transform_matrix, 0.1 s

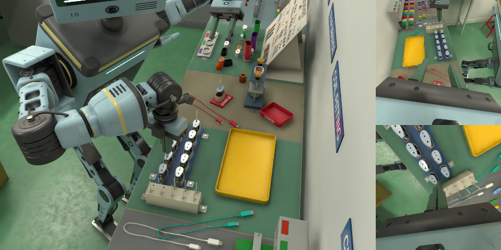R 478 -145 953, 0 0 -100, 100 10 0, 1. L 364 263 1093, 23 -76 -61, -97 -14 -20, 50. Base. Camera 990 -685 1720, -46 57 -67, 78 63 0
right matrix: -0.099 0.995 -0.002 0.478 0.995 0.099 -0.004 -0.145 -0.004 -0.002 -1.000 0.953; gripper: 0.001
left matrix: -0.068 -0.970 0.235 0.364 -0.638 -0.139 -0.758 0.263 0.767 -0.201 -0.609 1.093; gripper: 0.050
base: 0.000 0.000 0.000

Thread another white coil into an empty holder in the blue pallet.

right matrix: 0.162 0.987 -0.007 0.457 0.987 -0.162 0.004 -0.105 0.003 -0.008 -1.000 0.952; gripper: 0.000
left matrix: -0.068 -0.970 0.235 0.364 -0.637 -0.139 -0.758 0.263 0.768 -0.201 -0.609 1.093
